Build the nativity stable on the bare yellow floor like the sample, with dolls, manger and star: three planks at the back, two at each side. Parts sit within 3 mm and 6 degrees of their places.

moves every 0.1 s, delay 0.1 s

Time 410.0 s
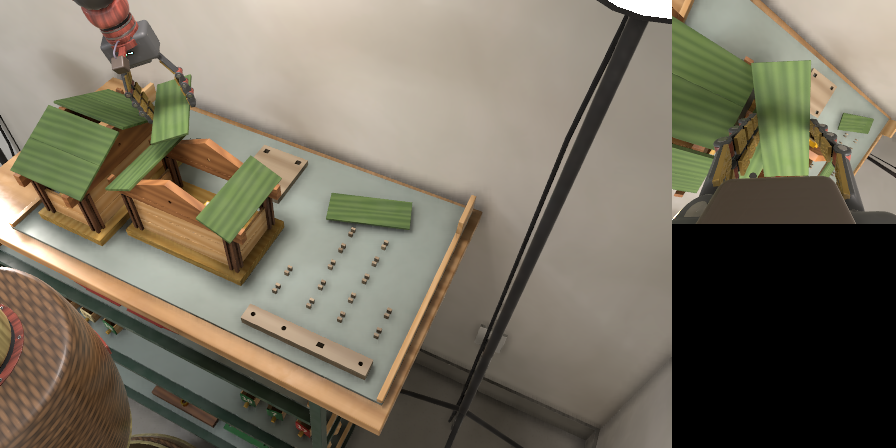C551 R415693481528596504596472508079e382560399

R510488449498529492500
R509493455497526493500
R508500462497522494500
R506506471497517495500
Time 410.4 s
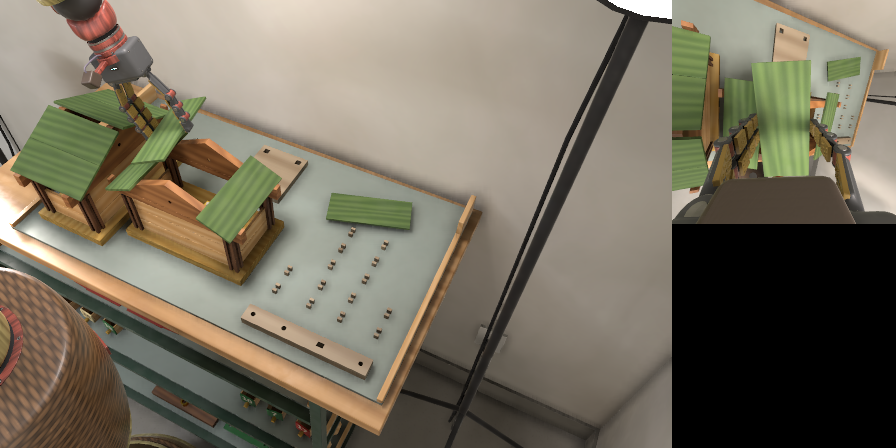C551 R419690461536593490588462472079e380556391

R504511479498512497500
R502511486498507498500
R501507493
R500502497
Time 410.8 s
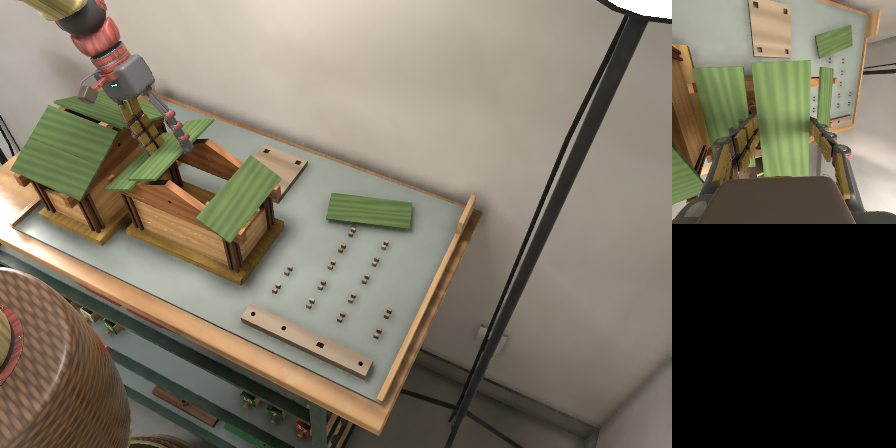C551 R421694454538591481581458460079e380558392

hold
hold
hold
R500501498501500500500
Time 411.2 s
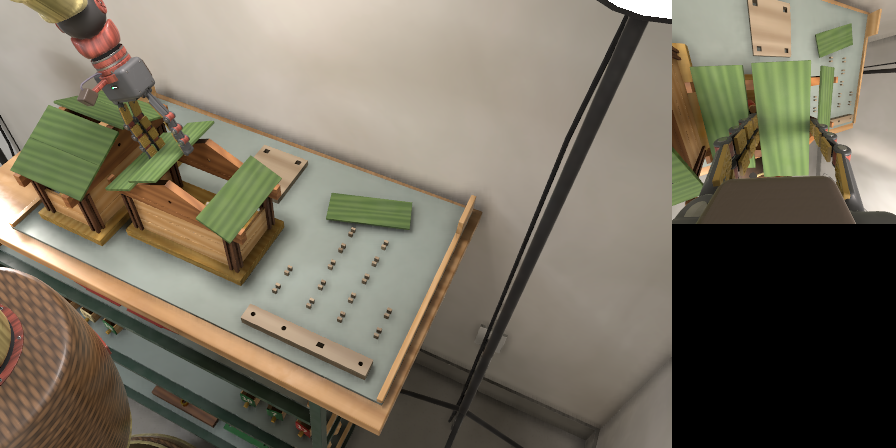C551 R420695453538591481581458460079e380559393

R500503498501501501500
hold
R501500498
hold
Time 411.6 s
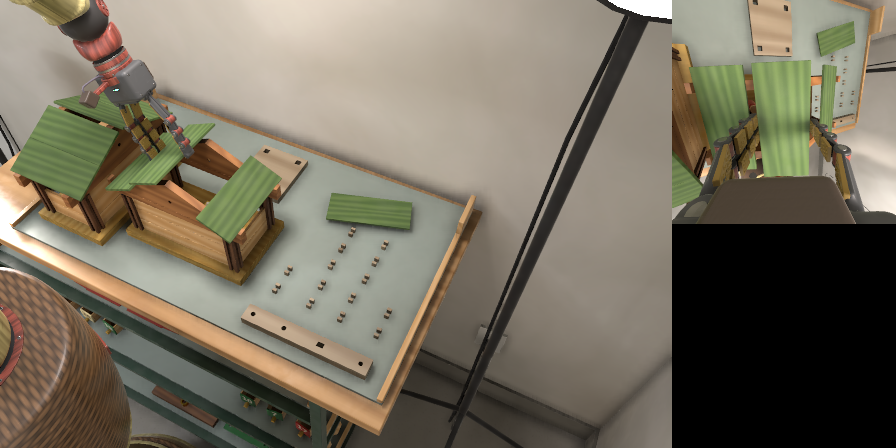C551 R421696453537591482581459459079e381559393

R500499498
hold
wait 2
R500499498500499500500
hold
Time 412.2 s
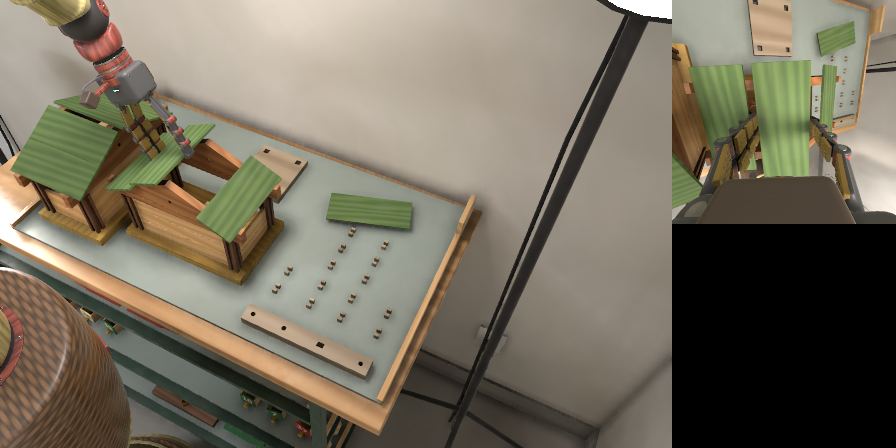C551 R421696453537591482581459459079e381559393

R501500498
R502501498
R502502498
R502502498
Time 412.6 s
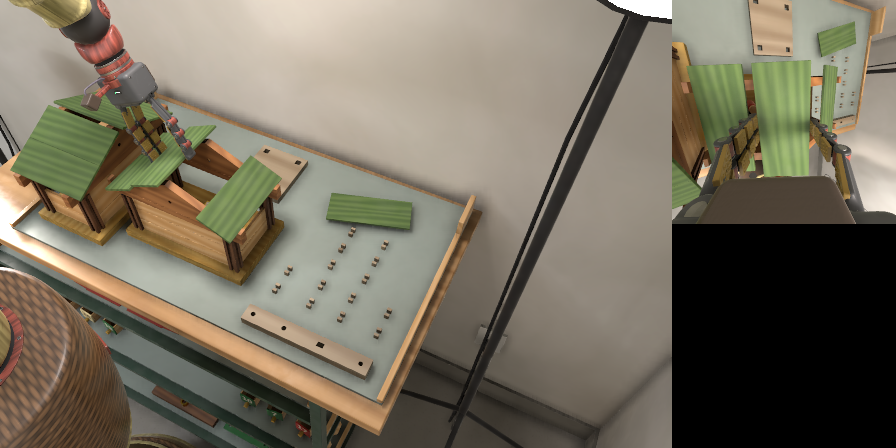C551 R421697453537591482582459460079e381560394

R502503497
R502503497
R501502497
R501501498
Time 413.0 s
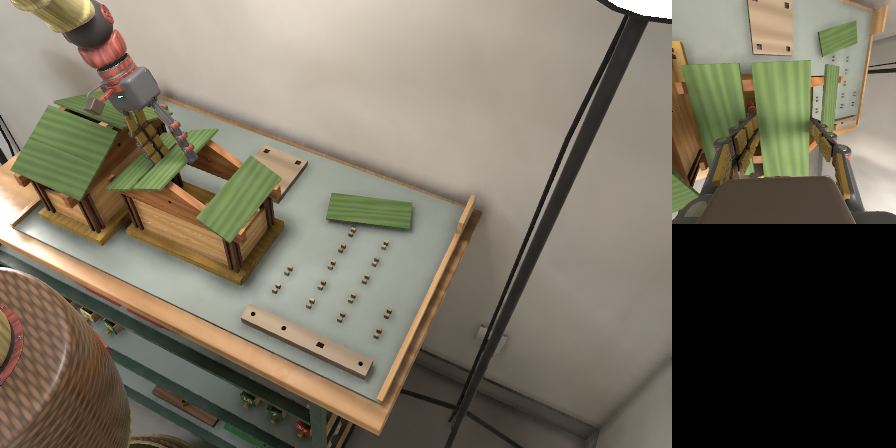C551 R422699453537591482582459460079e381560394

R501501498
hold
hold
R501499498501500500510
R501499498500500500506
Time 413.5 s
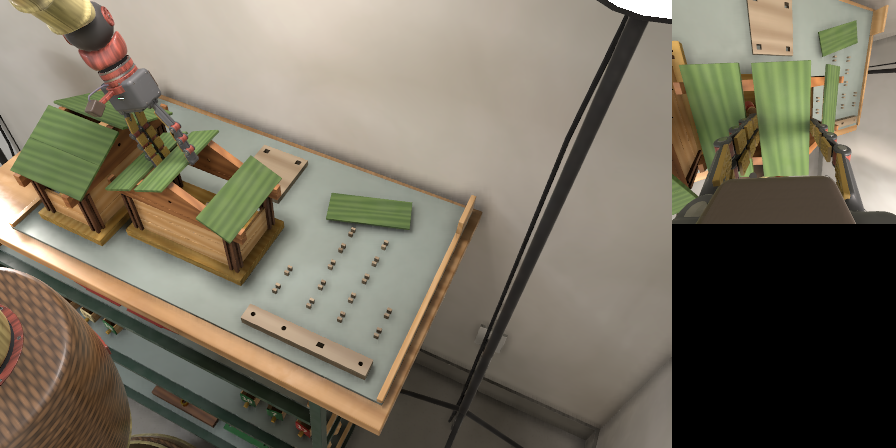C551 R422700453538591482582458460079e382561395

hold
hold
hold
hold
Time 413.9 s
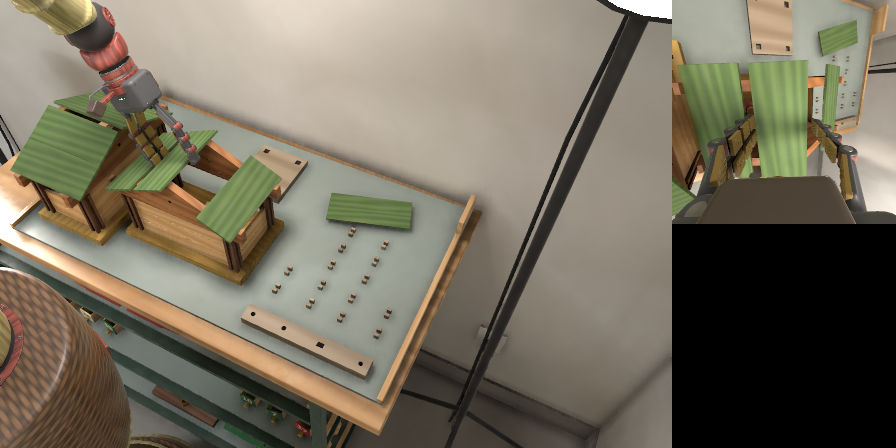C551 R422700453537591482582458460086e382561395

hold
hold
R497492500501500500509
R495486501
R496485501
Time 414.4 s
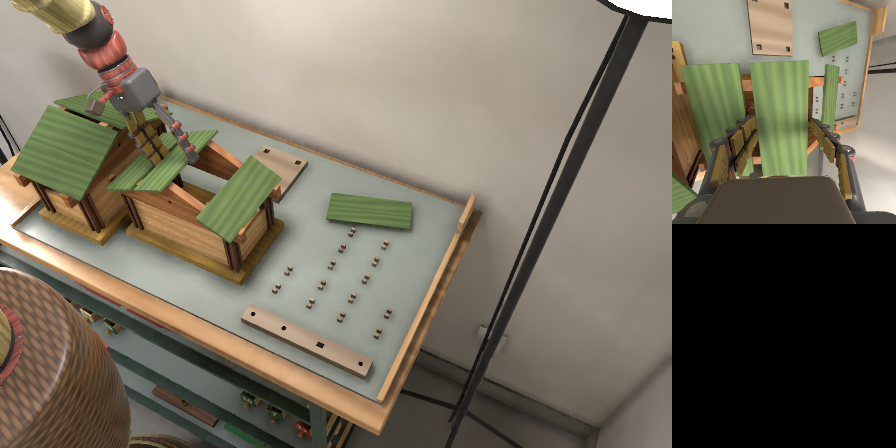C551 R422699453538591482582459460085e381561394

R499487499
R505484499500502501500
R511479499500504502500
R523479500501508503500
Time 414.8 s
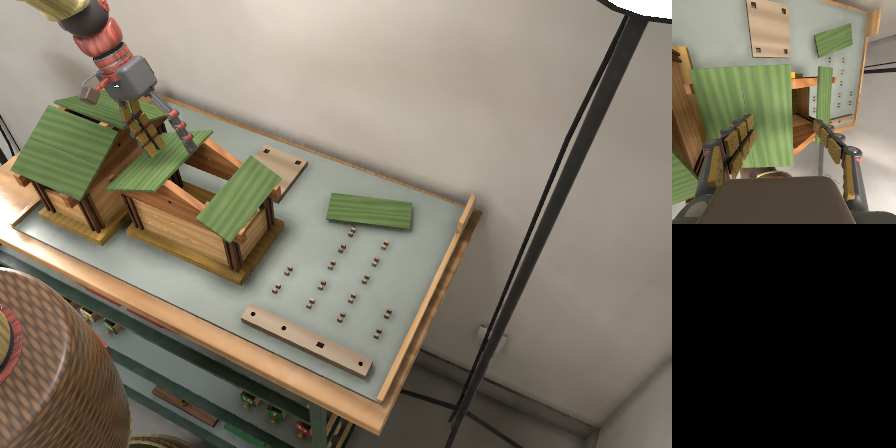C551 R422693453537591482581459458094e381558392

R535483501502512503500
R547489502503517504500
R555494504504520505500
R559497503505521505500
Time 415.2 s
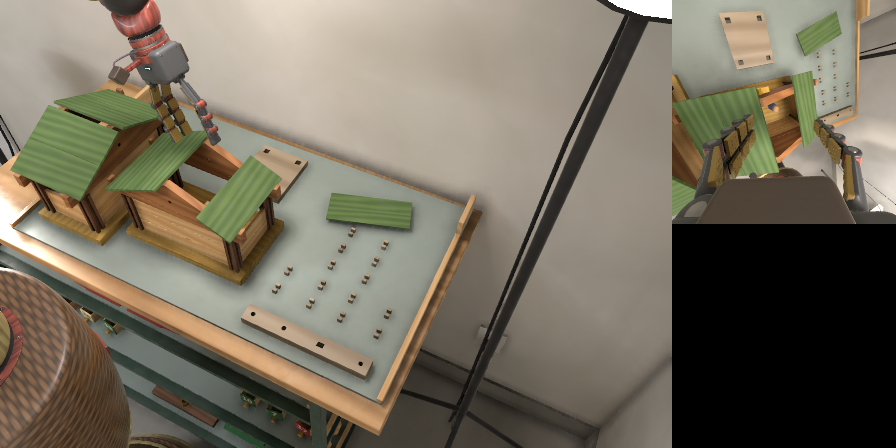C551 R438687455527594479574465442094e388557391

R559500503506521505500
R558506503506521504500
R558514503506521503500
R558526504507521503500
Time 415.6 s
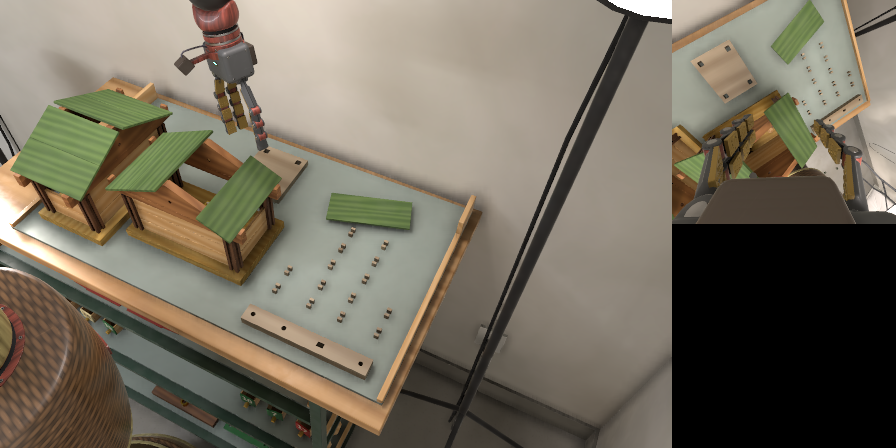C551 R459688457515597480558475422094e404563395

R559536504507521502500
R559542504507522502500
R559544504508521501500
R559544504508521500500
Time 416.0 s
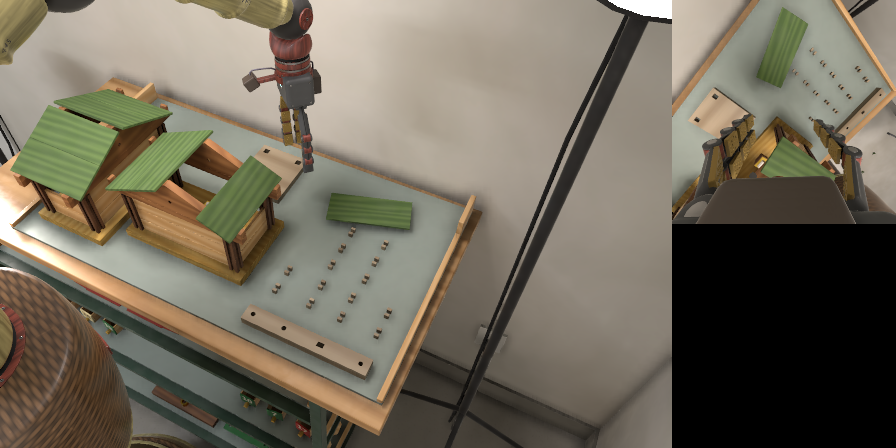C551 R487704459503599486528486405094e424578400

R557543504508521499500
R552543504507519499500
R545543503507516499500
R536543503506513498500
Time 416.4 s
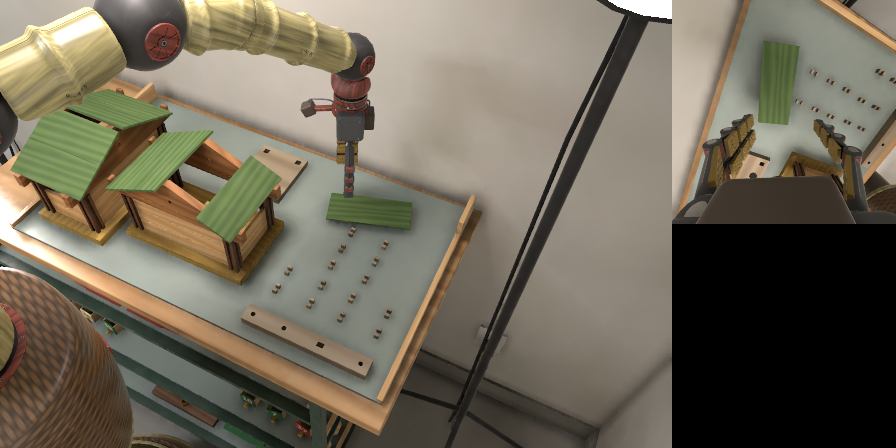C551 R511722461499600495500495400094e441599402

R527542503505510498500
R517538502503506498500
R509532501502504498500
R502521501
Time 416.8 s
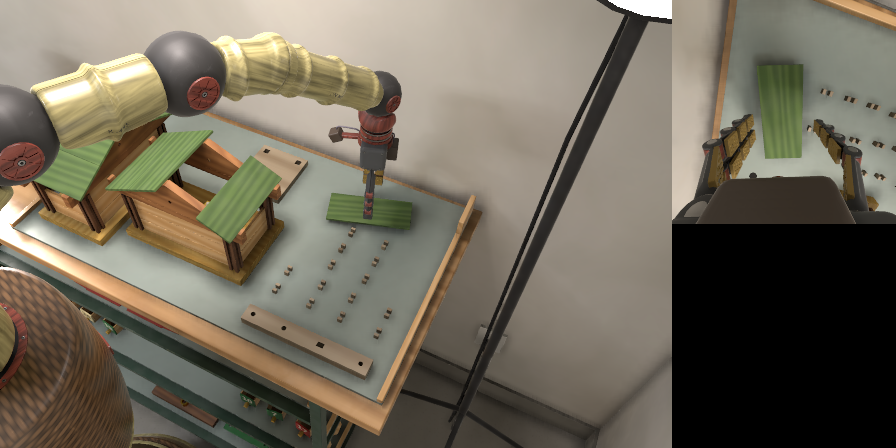C551 R521737462499600500487500401094e450617403

R499512500
R498504500
hold
R498499500
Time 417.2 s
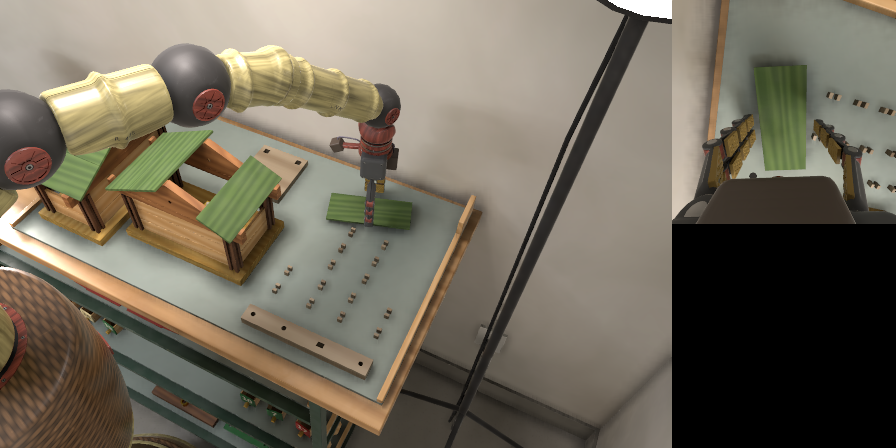C551 R522744463501600501486501401094e451622403

hold
hold
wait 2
R498498500
hold
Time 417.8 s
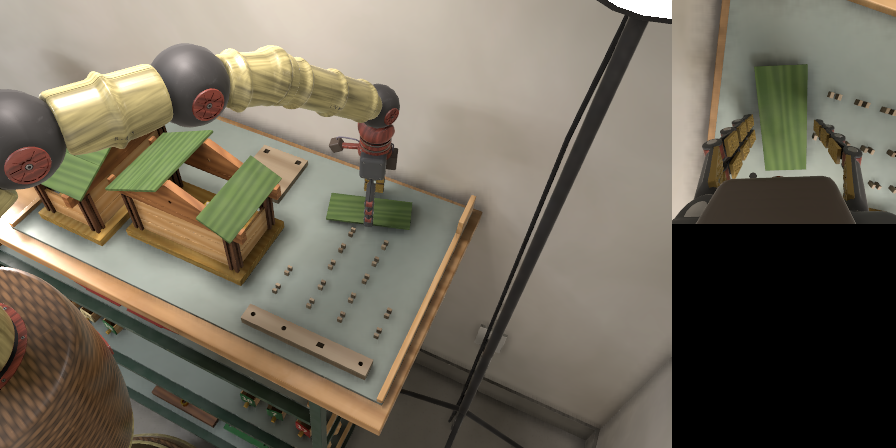C551 R522745463501600501486501401094e451622403

hold
hold
R498503499500500501500
R498507499
R498510499
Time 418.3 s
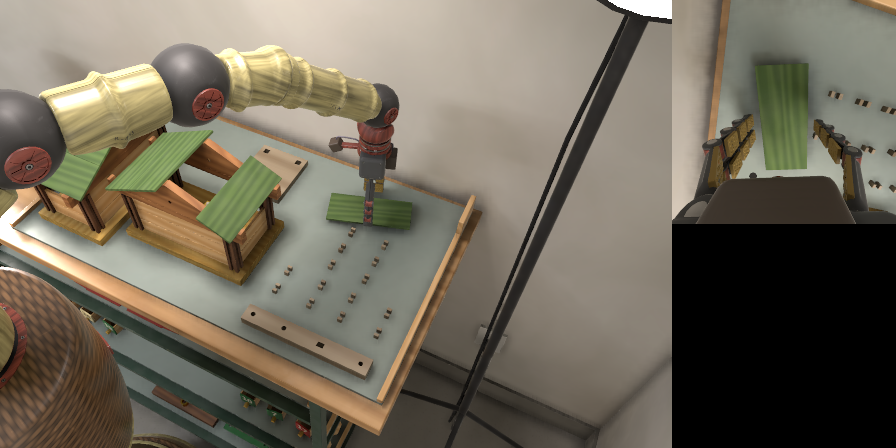C551 R522745463501600501486501401094e451623404

R499506500
R499503499
R499499499
hold
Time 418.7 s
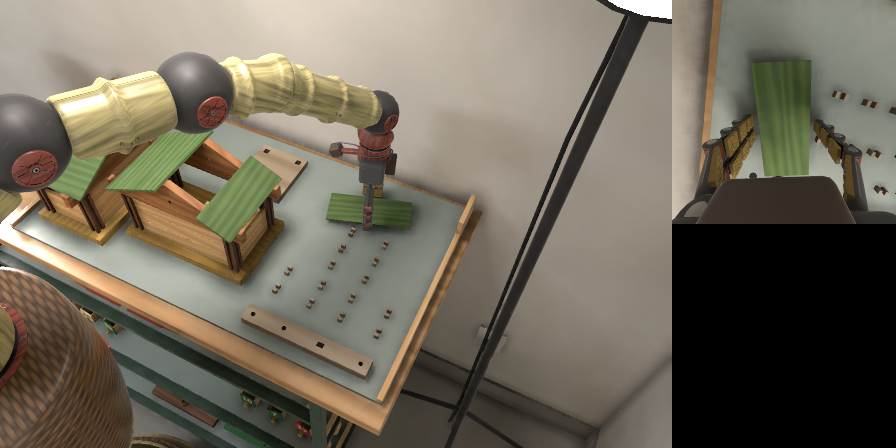C551 R521749463500600501486501401094e452626404

hold
R499498499500500500460
R499498499500500500460
R499498499500500500460
hold
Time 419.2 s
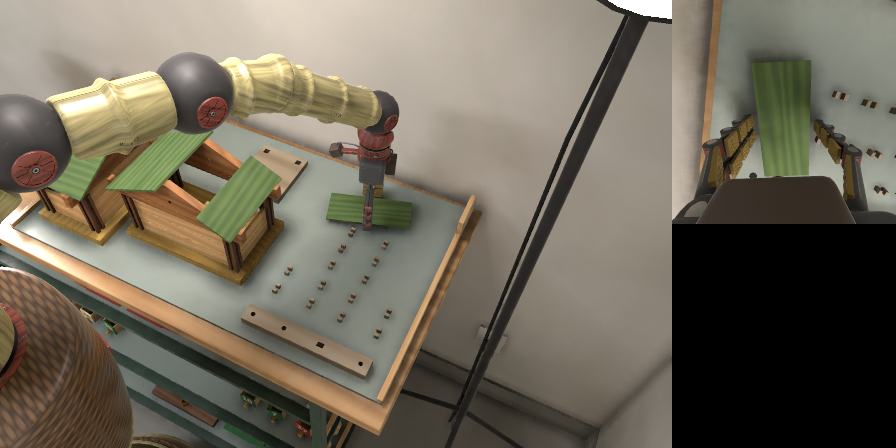C551 R521749463500600501486501401094e452626404

R499498499500500500460
R499498499500500500460
R499498499500500500490
R499498499500500500490
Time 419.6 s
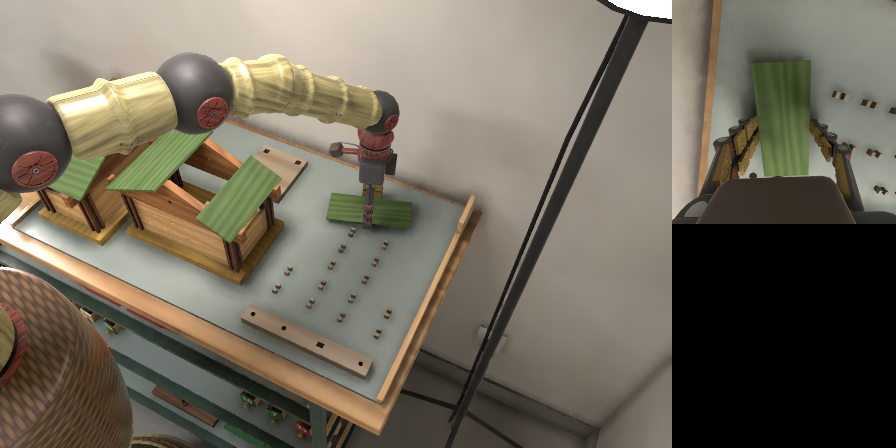C551 R521749463500600501486501401079e452626404

R499497499500500500490
R499493499
R499485499
R498473498
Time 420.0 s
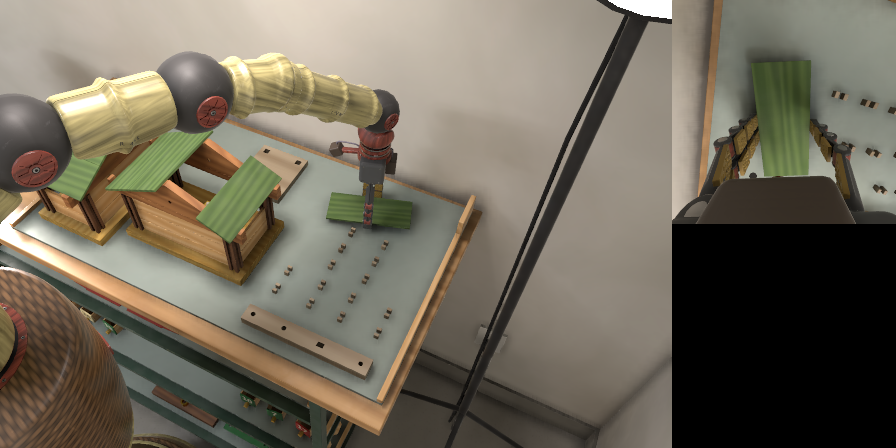C551 R521748463500600500486500401079e452626404

R495461498501499500500
R488452496502495500500
R480447495503491500500
R470444493504487500500
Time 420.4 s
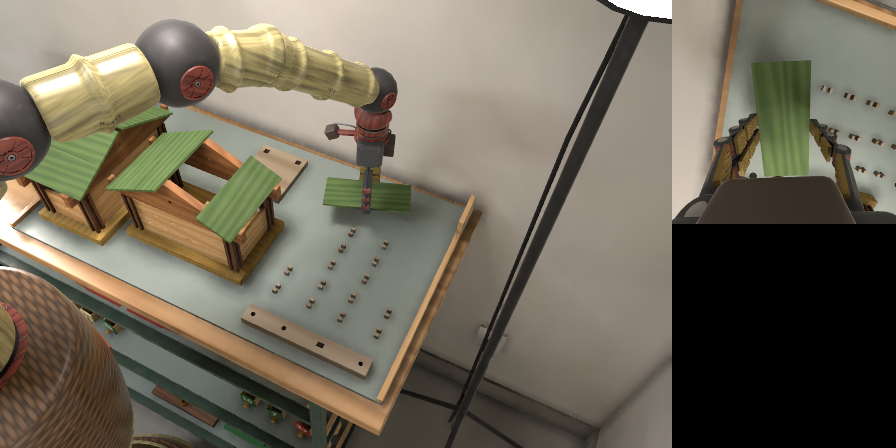C551 R519732462500600503490503401079e449612402

R461443491505484501500
R454442490506480502500
R449444489507478502500
R447451488507477503500
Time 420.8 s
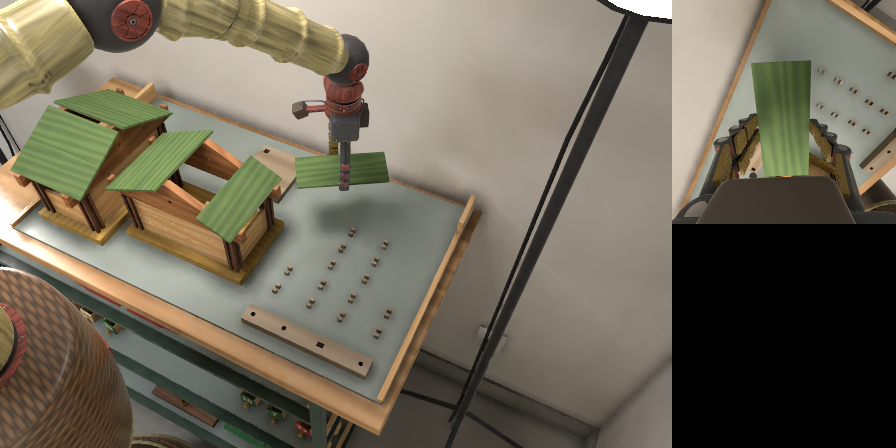C551 R502709459499599511515511402079e438587394

R446461488507477504500
R446473489506477504500
R446481489506476505500
R446486488506476506500
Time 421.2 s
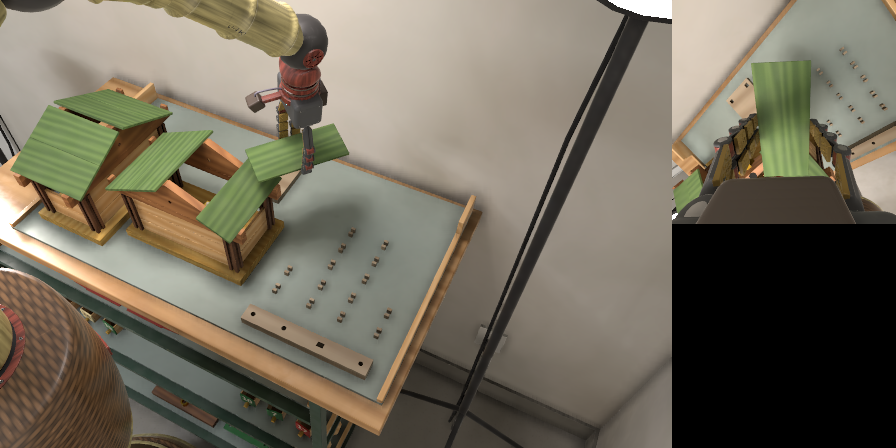C551 R480695454491598519545521413079e424568384

R447487487506476506500
R447487487506477506500
R448488488506478507500
R452491489505479507500
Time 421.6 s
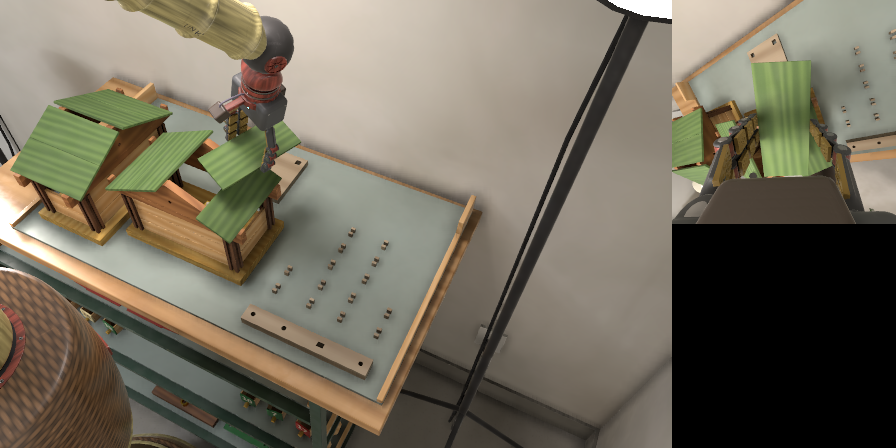C551 R461691450479595522566530431079e415561378

R458497490503481506500
R466503492502485505500
R472508493502488504500
R481510495502491503500
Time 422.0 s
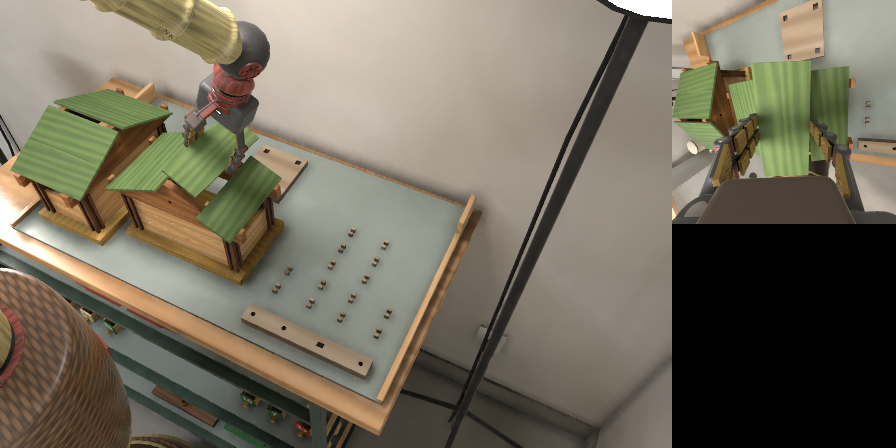C551 R442690446466592520579540454079e410558376

R488508496501494502500
R494506497
R498504498
R499501498
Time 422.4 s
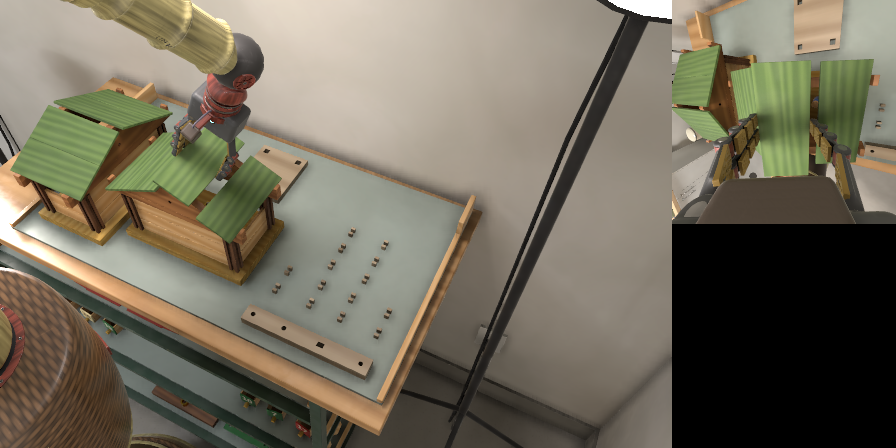C551 R438694445462591518582542460079e410560378

R500499498
hold
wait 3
R501499498
hold
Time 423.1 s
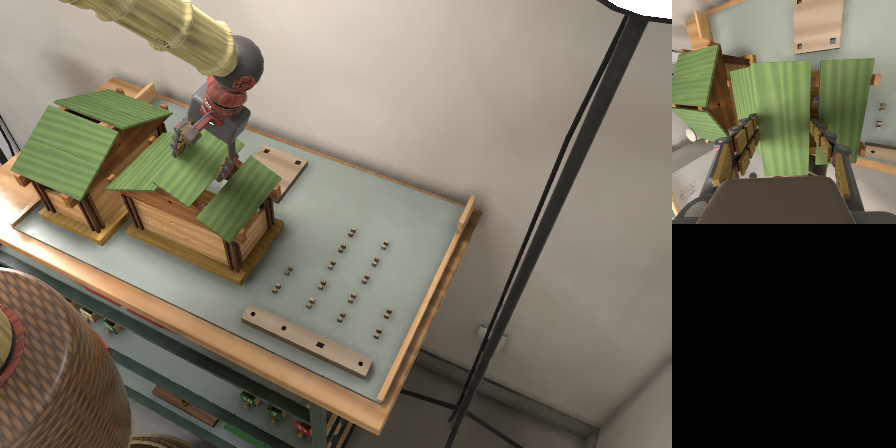C551 R438695445462591518582542460079e410560378

Re507501504
hold
hold
R500499499
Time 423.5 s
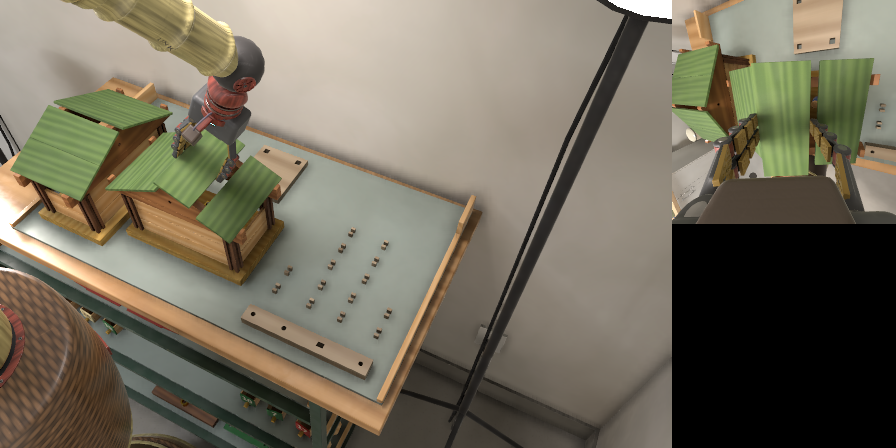C551 R438695445462591518582542460079e411560378

R499501499500500501500
R499501499
R499500499
hold
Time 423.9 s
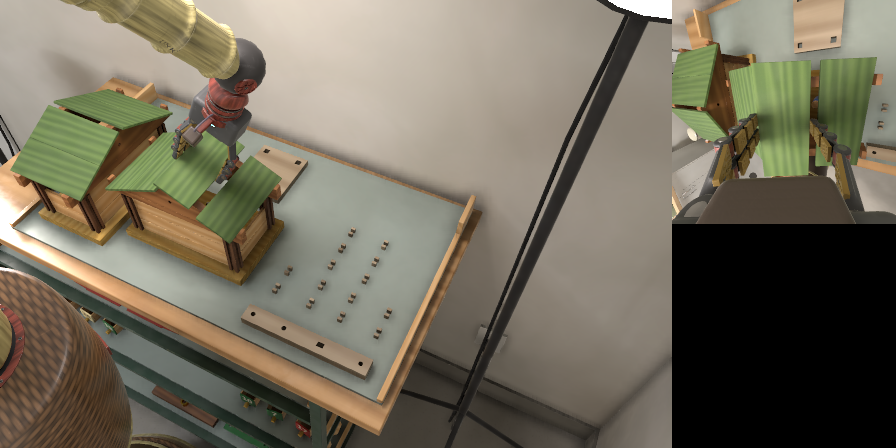C551 R438696445461590518581543460079e412561379

hold
hold
R500499499
R500500500501499499500
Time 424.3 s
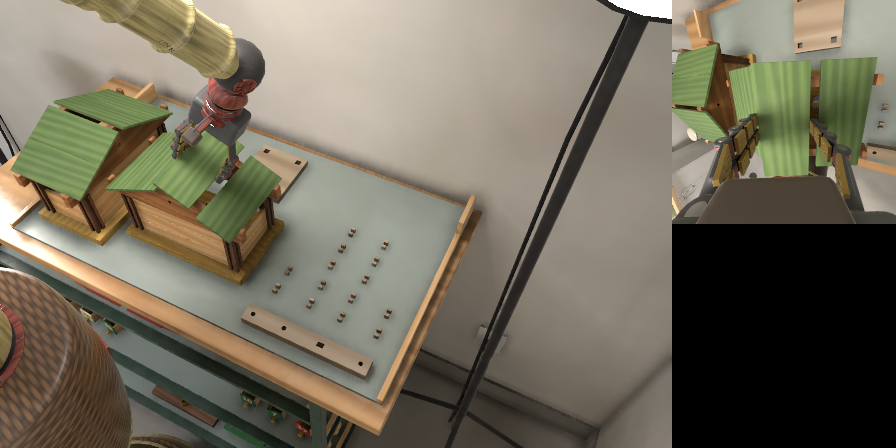C551 R438696445462591518581543460079e411561379

R499500500
R498500499
R498501499
R498503499
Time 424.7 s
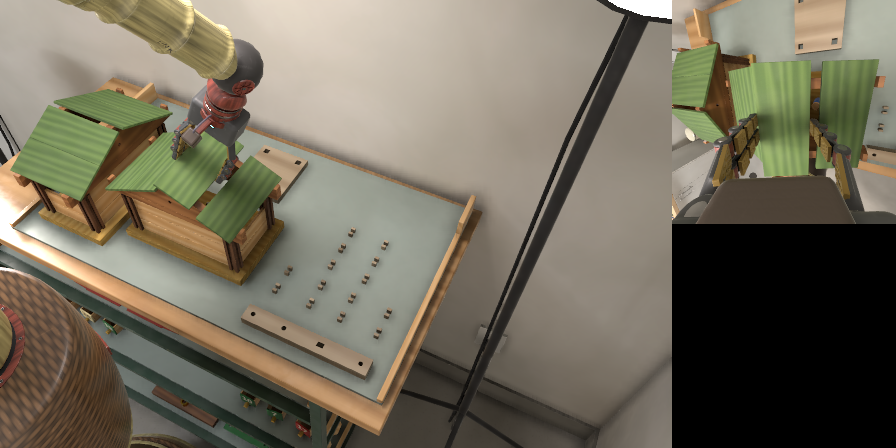C551 R437697446462591518582542461079e411561379

R498503500
R498503500
R498502500
R498503499
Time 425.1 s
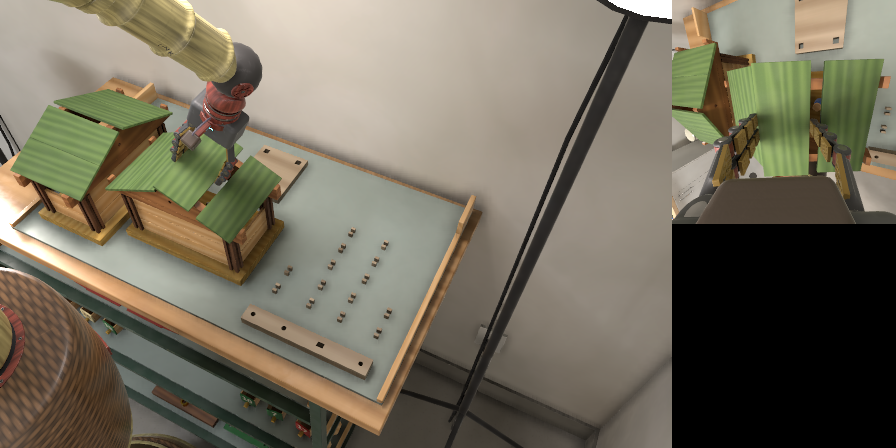C551 R437699446462591518582542461079e411562380

hold
R499500498
hold
hold
R500499499499500500510
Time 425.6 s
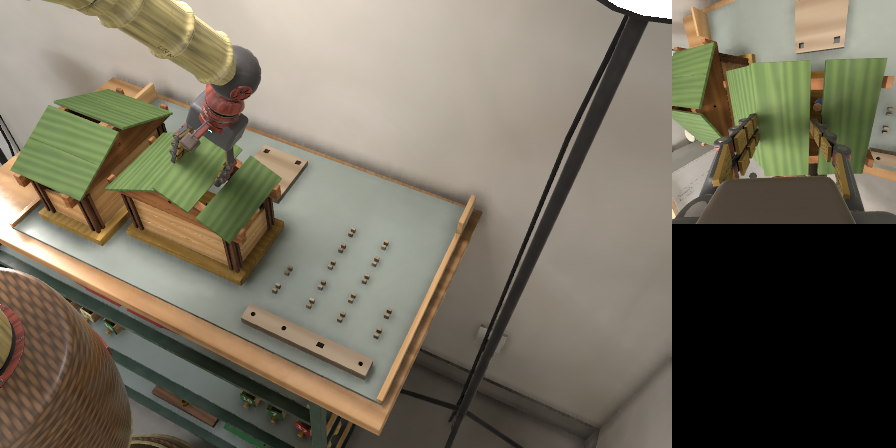C551 R436700446462591519582542461079e412562380

R500499499499500500506
hold
hold
hold
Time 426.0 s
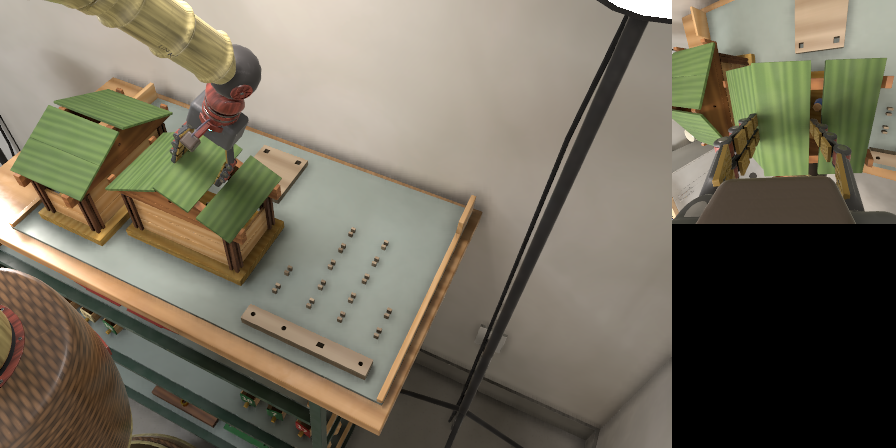C551 R436700446462591518582542461080e412563380

hold
hold
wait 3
R502492497
R504487496
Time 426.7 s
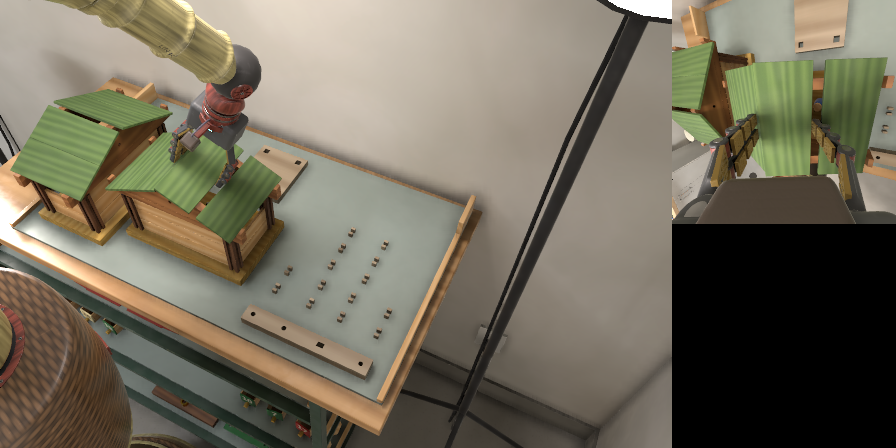C551 R436700446462591518582542461085e412563381

R504485497
R502487498
R504484502500498499500
R507481507500494498500
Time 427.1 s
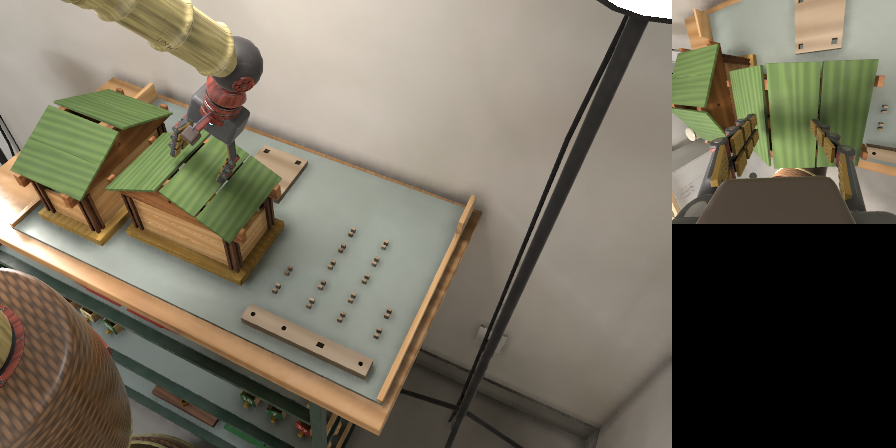C551 R437695446462591518582542461085e411560379

R513482517499489496500
R519489526498484494500
R526497536497479492500
R530504542498475490500
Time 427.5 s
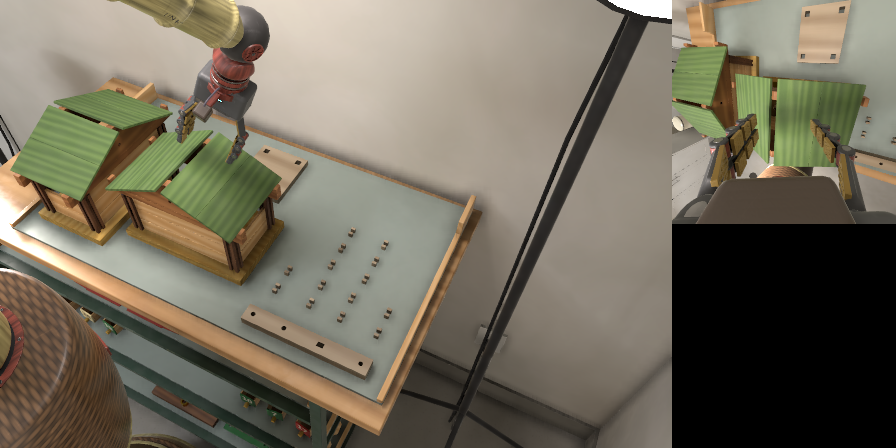C551 R442689452465593511589537472085e411561383

R532507545499473488500
R531508544501473488500
R531509543502473488500
R531511542503473488500
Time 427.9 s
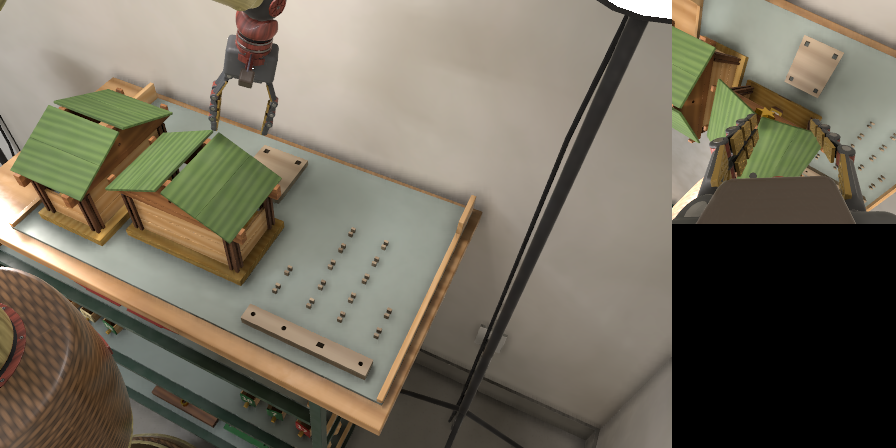C551 R456692471478597498597522507085e416572399

R530515540504475489500
R527520537505478491500
R522521530505482493500
R517519522505486494500
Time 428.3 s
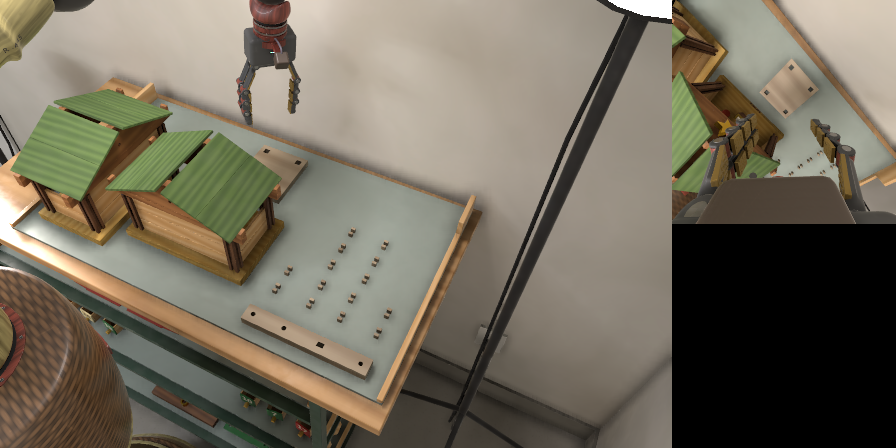C551 R468699489493600496591508542085e420585411

R511513514504490496500
R507507507503494497500
R503501503
hold
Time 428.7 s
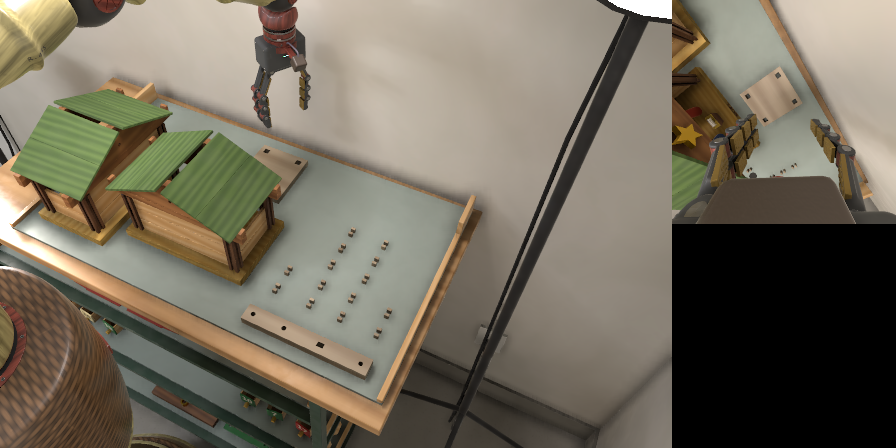C551 R473705496498600499583502555085e421592415

hold
R500499498
hold
hold
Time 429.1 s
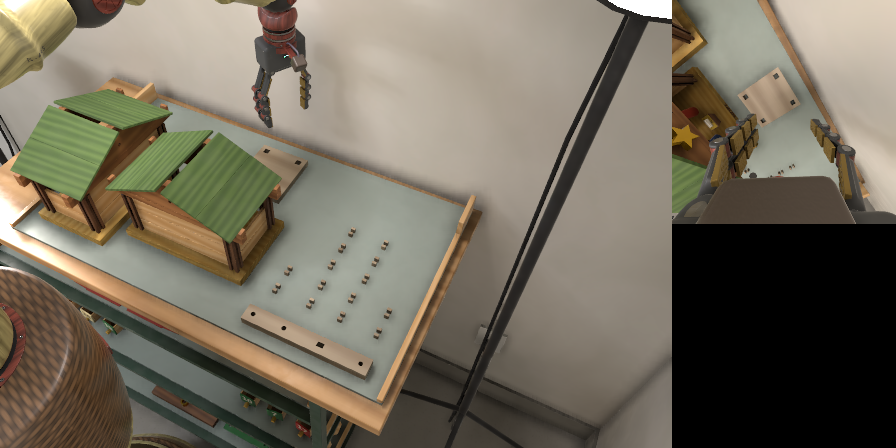C551 R473705497500600500583500556085e421592415

hold
hold
hold
hold
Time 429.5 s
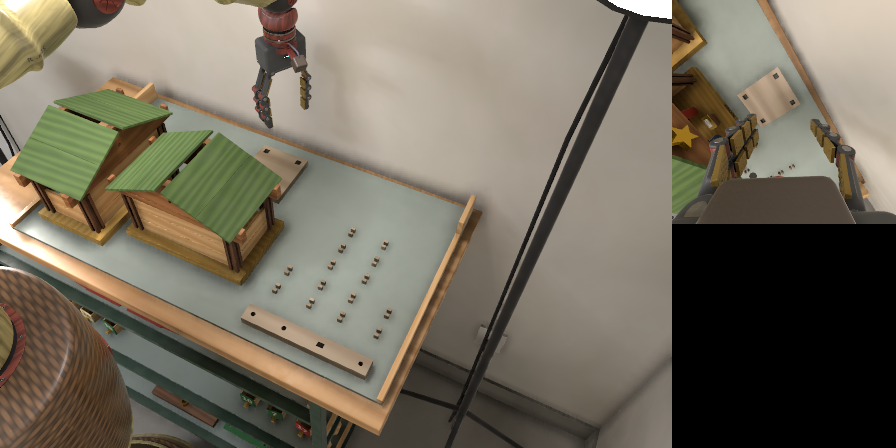C551 R473706497500600500583500556085e421592415

hold
hold
hold
hold
